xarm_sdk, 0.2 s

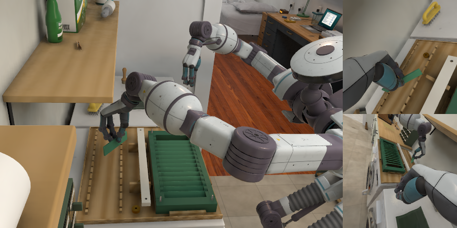R 553 -400 190, -1 -1 -100, 57 82 -1, 0, tips 22 51 153, 34 64 155, 9 63 154. L 896 -27 123, -2 16 -99, -88 47 9, 0, tips 22 -47 153, 31 -67 155, 7 -68 154. Base. Camera 873 1059 825, -14 -87 -48, -99 12 7
right.set_servo_cartesian([553.2, -400.2, 190.0, -179.3, 0.1, 145.3])
right.set_gripper_position(0)
right.move_thumb(21.5, 50.8, 152.6)
right.move_index(33.8, 63.7, 154.6)
right.move_middle(8.5, 63.0, 153.8)
left.set_servo_cartesian([895.7, -27.3, 122.6, 174.8, 7.4, -118.9])
left.set_gripper_position(1)
left.move_thumb(22.1, -47.1, 153.2)
left.move_index(31.0, -67.0, 154.8)
left.move_middle(6.5, -68.4, 154.3)
base.move(0.0, 0.0, 0.0)

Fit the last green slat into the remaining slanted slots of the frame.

right.set_servo_cartesian([553.6, -400.2, 190.7, -179.4, 0.1, 145.3])
right.set_gripper_position(1)
right.move_thumb(21.5, 52.5, 152.2)
right.move_index(33.0, 61.9, 154.0)
right.move_middle(9.0, 63.1, 153.6)
left.set_servo_cartesian([859.0, -52.3, 124.0, 170.9, 7.9, -128.0])
left.set_gripper_position(0)
left.move_thumb(24.2, -72.2, 143.1)
left.move_index(29.3, -50.3, 147.8)
left.move_middle(6.0, -61.3, 150.8)
base.move(-0.1, 0.0, 0.0)
